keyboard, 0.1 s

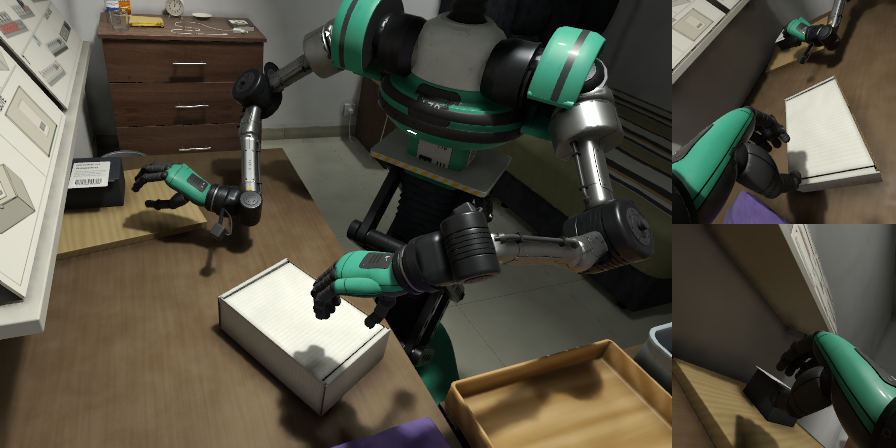R -343 539 839, -87 47 13, -47 -88 4, 26, tips 15 26 124, 21 67 125, 4 68 125, -13 68 122, -28 70 110. L 75 466 475, -8 99 9, 89 11 -44, 42, tips 15 -18 125, 21 -75 126, 4 -75 125, -13 -76 122, -28 -77 109. Base. Camera 1402, 6 56 83, 99 -11 0

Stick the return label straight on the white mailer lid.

R> a19 f1 w7 e4 j1
